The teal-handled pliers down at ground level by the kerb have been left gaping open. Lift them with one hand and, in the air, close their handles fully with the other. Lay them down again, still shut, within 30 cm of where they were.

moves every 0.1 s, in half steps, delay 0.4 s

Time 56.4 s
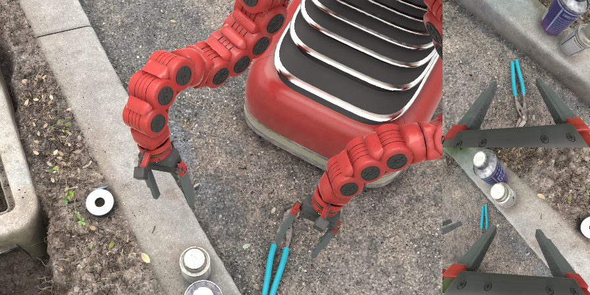C564 R469877402518591462410531531080e489829461 L537899380462585463409474534080e610829416

hold
hold
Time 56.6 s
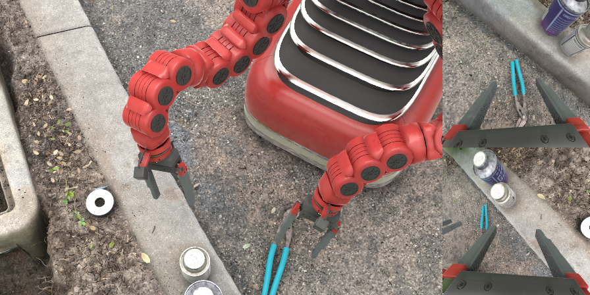C564 R469877402518591462410531531080e489829461 L537899380462585463409474534080e610829416

hold
hold
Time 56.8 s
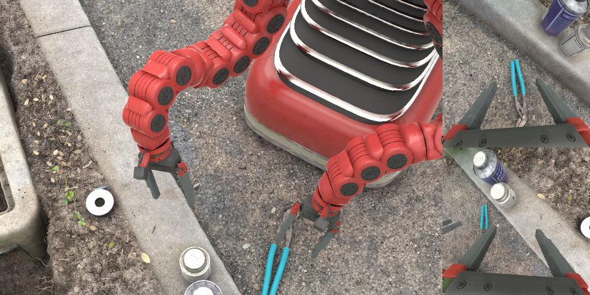C564 R469877402518591462410531531080e489829461 L537899380462585463409474534080e610829416

done
